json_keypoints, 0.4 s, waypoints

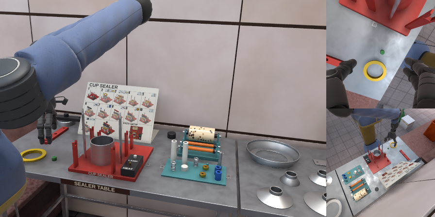R 573 27 136, 0 0 -100, -94 -34 0, 129, tips 0 -77 177, 15 74 178, -15 75 178. Base. Camera -452 -700 659, 93 20 -32, 22 -97 4
{"arm": {"points": [573.5, 27.5, 256.5, 643.0, 52.9, 136.2, 503.2, 1.7, 136.7], "thumb": [0.0, -76.7, 176.7], "index": [15.2, 74.5, 178.3], "middle": [-15.2, 74.9, 178.3]}, "base": [0.0, 0.0, 0.000]}

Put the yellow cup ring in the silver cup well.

{"arm": {"points": [561.8, 121.1, 173.4, 631.6, 147.4, 53.6, 492.2, 96.3, 53.2], "thumb": [0.0, -77.4, 176.6], "index": [15.2, 74.9, 178.2], "middle": [-15.2, 75.3, 178.2]}}
